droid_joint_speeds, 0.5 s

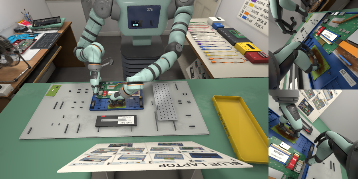R joints 24 38 -15 123 58 -114 80, 473 -250 79, 0 0 -100, 99 -13 0, 25, tips 13 13 91, 14 65 92, 5 36 62. L joints 70 -1 -50 44 94 -67 -30, 509 -160 8, 0 -4 -100, -1 100 -4, 6, tips 15 -25 90, 15 -52 91, 6 -37 56. Torso joints 241. Base. Camera 928 -59 581, -68 -1 -73, 1 100 -1

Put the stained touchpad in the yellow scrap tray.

[0.00, 0.00, 0.00, 0.01, 0.00, 0.00, 0.00, 0.68, 0.000, 0.000, 0.000, 0.000, 0.000, 0.000, 0.000, 0.000, 0.000, 0.00, 0.02, 0.00, 0.05, 0.00, -0.02, 0.05, 0.97, 0.000, 0.000, 0.000, 0.000, 0.000, 0.000, 0.000, 0.000, 0.000, 0.000, 0.000, 0.000, 0.000]
